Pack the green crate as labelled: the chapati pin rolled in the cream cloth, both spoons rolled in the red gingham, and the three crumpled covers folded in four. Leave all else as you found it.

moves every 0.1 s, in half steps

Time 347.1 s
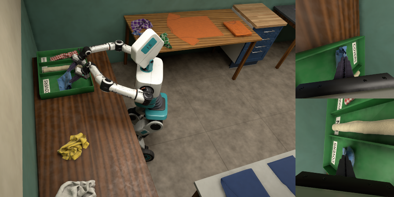C548 R365877648437573474569568525002e474832700 L378877613432573494431433475003e462815554

R533528511503500489500 L533530511503498489500
R531528512503500489500 L533528511503498489500
R531530512505500488500 L533528511501498489500
R533530511505500488500 L533528511501498489500
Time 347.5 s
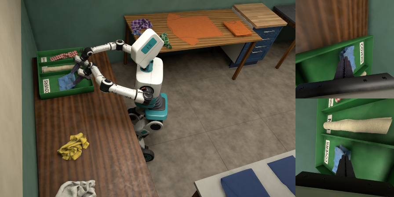C548 R372884650444579477575561527002e476833703 L385884616438578495426439473003e461817554

R531530513503500489500 L531530512502500487500e502504506
R533530511503500489500e506498513 L531530512502500487500
R531528512505500488500 L531526512501498489500
R528520510505500490500 L530524510501498491500
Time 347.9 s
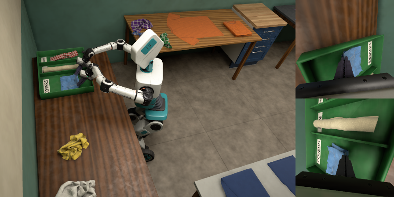C548 R379890653450584479579554528002e477833706 L392890618445583495421446472003e461819556

R526520509503500491500 L526522509503500491500
R524520509503500491500 L524520509503500491500
R524520509503500491500 L524518509503500491500
R526518509501500491500 L526518509503500491500
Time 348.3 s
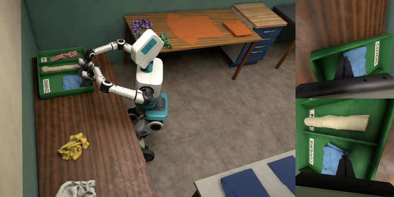C548 R385895655456588481583547529002e478833707 L397895621451587497417452470003e461821555

R523516508502500493500 L523516508503500491500
R514510504503500495500 L514510504
hold
hold
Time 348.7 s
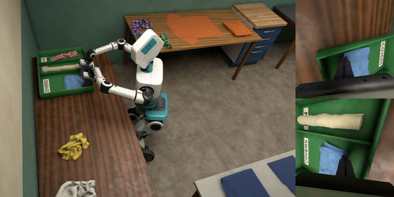C548 R388897656460590482585544530002e479834708 L401897622455589499415456469003e461822555

hold
R507500504502500493500 L509500501502500493500
R517500507506500486500 L516500505504500486500
R519500509507500483500 L519500507505500484500
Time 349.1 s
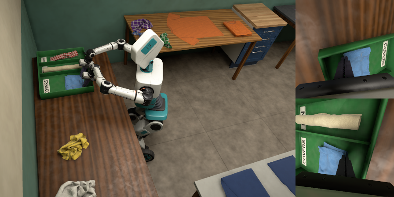C548 R390897657465592484587539531002e478833707 L402897622459591500413461469003e461823555

R519500507505500484500 L519500507505500484500
R512500505503500489500 L514500504503500489500
L504500501
R500500500
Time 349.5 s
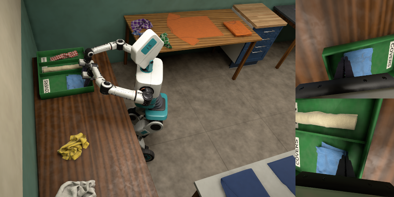C548 R393897658472595486590531532002e477832704 L405897623467594502410469468003e461824555

hold
hold
R502502501501500498510 L502502501502500499509
R505504503503500495516 L504504501503500497515
R505504503503500495500 L504502501502500493500
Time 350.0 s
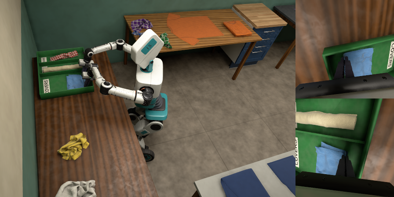C548 R393897658474596487590529532002e476832704 L406897623468595504410470468013e460824554

R504502501502500493520 L505500503501500491509
R507496502503500491500 L510496505503500491500
R509490503505500488500 L509492503505500488500
R511484503505500488500 L509484501505500488500
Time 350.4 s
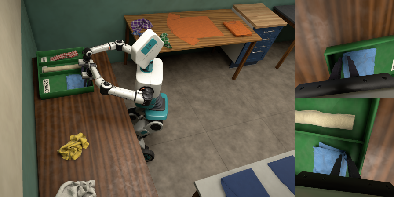C548 R395897659480598489592522533022e475831700 L407897624475597506408478467022e460825554

R509480501503500491500 L509480503503500491500
R509478501503500491500 L509478503502500493500e501486504
R507476502504498493504 L507476504504500493504e500484506
R503468503501500496500 L502468501503500495500
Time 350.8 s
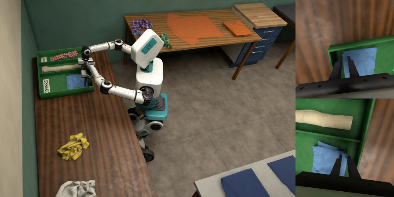C548 R397892659487599492593515534022e473828697 L409892625482598508407485467022e461822555

R501460502499500498508 L499460498499500498508
R498456501 L499456498
R495454497501500502518 L497454497501500502510
R485446492498500507500e500470492 L488446487498500507500
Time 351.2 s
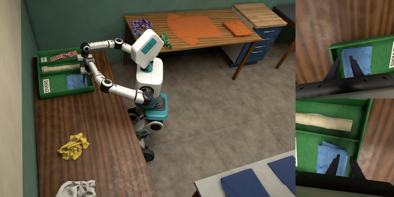C548 R396882659488599492593514534040e473824695 L409882624482598509407486467040e461818555

R474434489495500512500e499466490 L478434475495500512500
R471428486496500514500e500468487 L475428472494500514500
R472432483496500514500 L475432474496500514500
R482458489497500509500 L487460485496500507500
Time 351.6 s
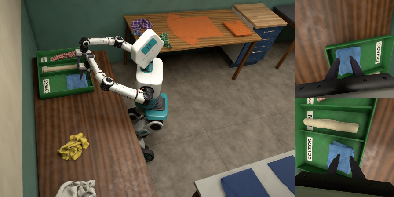C548 R391867656478597489591524533040e473817693 L404867619472596505409475467040e463810552

L496488495499500502500
L498500501
hold
B500500501
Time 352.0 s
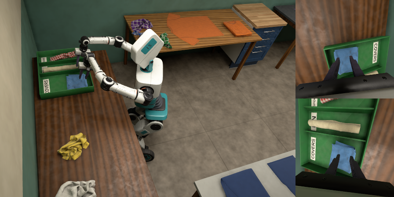C548 R390866656477597488591526533040e473816693 L403865618471596505409474468040e463809552

B500500509
B500500523
B500500539
R501500496 L499500496 B500500552
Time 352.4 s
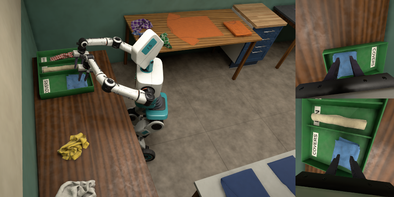C548 R387866645478597486588526539040e467816687 L403865608471596502411474462040e467809546

R499500496 B500500561
L501500498 B500500566
R499498498 L502500499500498500500 B500500566
L500500500 B500500562
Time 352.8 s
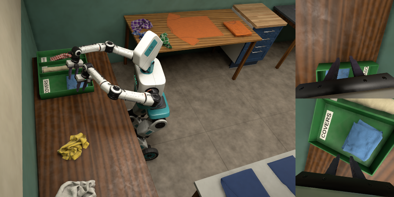C548 R382866610481597482579526556040e452816668 L405866578471596497421474444040e480809530

B500500553
R501500502 B500500541
B500500526
R499500504 L499500502 B500500511
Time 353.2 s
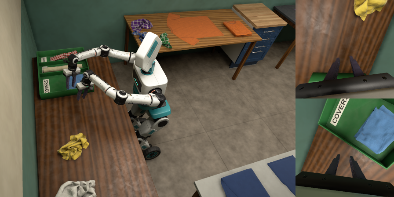C548 R382865588483597480571526566040e445816654 L409866558471596493429474434040e490809521

R499500504 L499500504500502500500
hold
R500500500
hold
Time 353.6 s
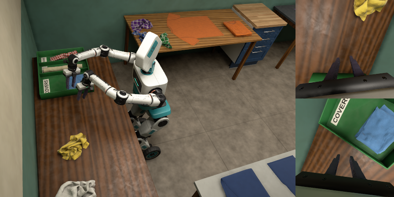C548 R382865588483597480571526566040e444816655 L409866559471596493429474435040e490810521

hold
hold
L514502464499506498500
L528504429498510494500
L534506412498512494500
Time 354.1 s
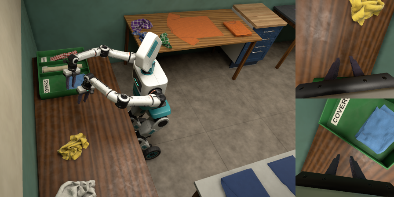C548 R382865588483597480571526566040e444816655 L413866548473596494425475438040e493810514

L534508414498512494500e533502431
L533506417498512492500e536502439
L533504417498512492500e534504446
L533506417498512494500e534506448
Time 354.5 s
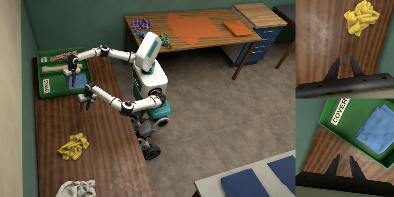C548 R382865588483597480571526566040e444816655 L421867529477597495419478446040e501811499

L533506417498512494500e535506452
L533506417498512494500
L533506417498512492500
L533506417498512492500
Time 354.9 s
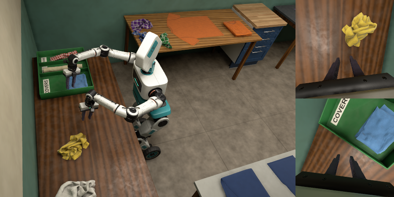C548 R382865588483597480571526566040e444816655 L428869511481598496413481455040e509813488

L531506417498512494500
L533506417498512494500e537502470
L533504415496510495500
L533502415496510495500
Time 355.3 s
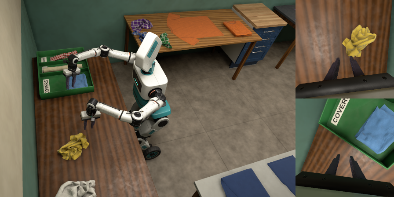C548 R382865588483597480571526566040e444817654 L435870492485599495408484463040e518814481

L530506422498510494500
L519504452499508496500
hold
hold
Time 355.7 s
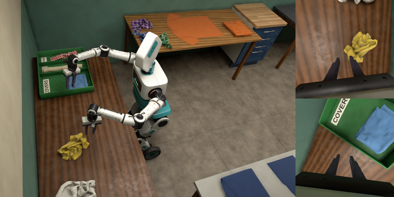C548 R382865588483597480571526566040e444816654 L439870483487599496406486468040e522816478

hold
hold
hold
L494514495501486498497
L491528490503472497496
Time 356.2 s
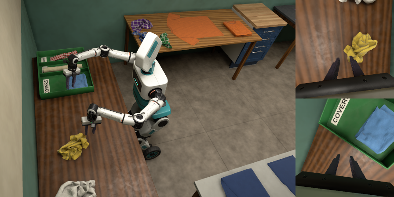C548 R382865588483597480571526566040e444816654 L438871483487599495408487464040e521816479

L491534490503468497500
L491532490503470497500
L491530490503470495500
L491530490503470495496e479508513
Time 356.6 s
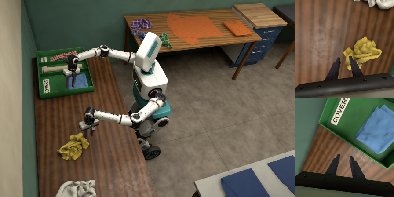C548 R382865588483597480571526566040e444816654 L436879481492600496419491442036e516819481

L491530490503470497500e485504511
L491530490503470497500
L491532490503470497500
L491530490503468497496
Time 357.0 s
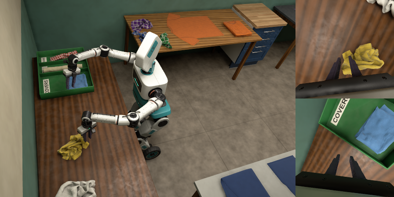C548 R382866588483597480571526566040e444816654 L434886479496600497434495425032e512821484

L490528488503468497500
L491530490503470497500
L489530491503470497500
L491528492503472497500
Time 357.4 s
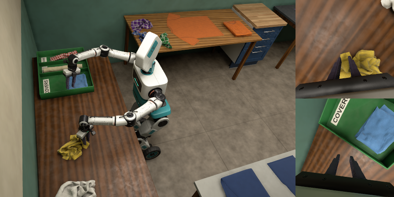C548 R382865588483597480571526566040e444816654 L432892476499600499455499411028e507825488

L494518495501484498500
L498506499500496500497
hold
hold
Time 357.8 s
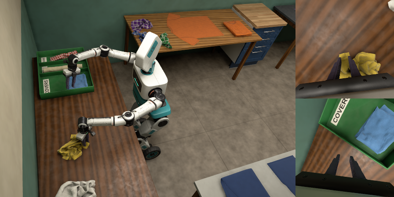C548 R382865588483597480571526566040e444816654 L431895476500600500461500408025e505827490

hold
hold
hold
L501512498500496500500
L503524497500492500500
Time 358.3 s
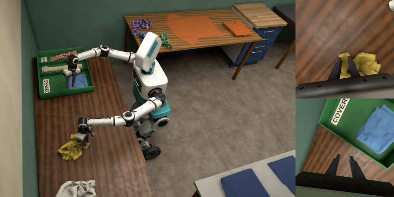C548 R382865588483597480571526566040e444816654 L431896476500600500463500407025e505827489

L503530497500490500500
L503530497500492500500
L502522499500496500500
L502514499500498500500
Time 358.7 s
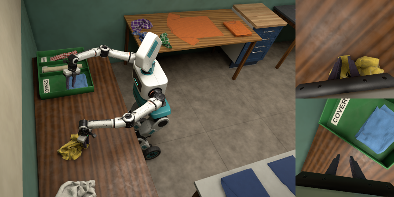C548 R382866588483597480571526566040e444816654 L432902475500600500468500405025e506830489

L500510500
L500508500
L500506500
hold
hold
L500504500500500500495
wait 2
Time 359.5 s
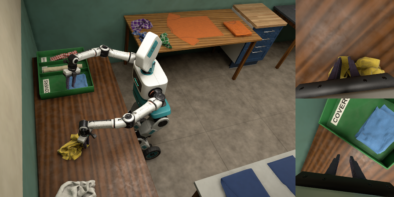C548 R382865588483597480571526566040e444816654 L432903475500600500468500405025e506831488

hold
hold
hold
L500504500499500498496
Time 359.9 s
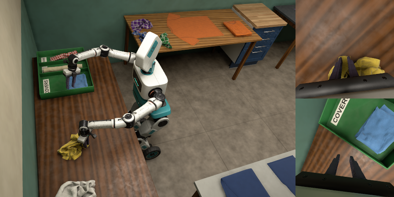C548 R382865588483597480571526566040e444816654 L432903475500600500468500405017e506831488

hold
L499504498500500500500
hold
L500504500500500500495
